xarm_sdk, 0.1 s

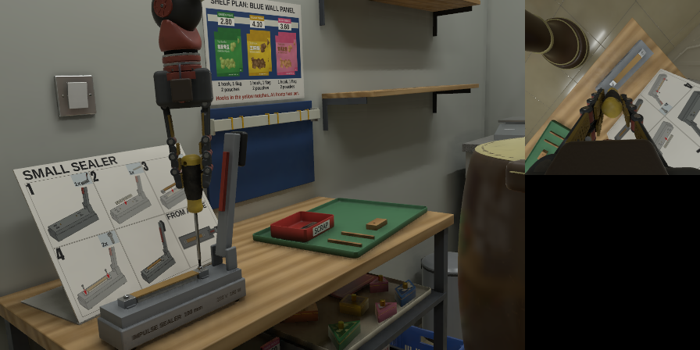R 495 397 244, -1 -1 -100, 40 92 -1, 32. Camera -318 636 380, 90 -41 -17, -42 -90 -5
arm.set_servo_cartesian([494.9, 397.3, 243.5, -179.2, -0.4, 156.7])
arm.set_gripper_position(204)

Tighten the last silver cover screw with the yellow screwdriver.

arm.set_servo_cartesian([494.5, 398.0, 241.7, -179.2, 0.1, 134.7])
arm.set_gripper_position(145)
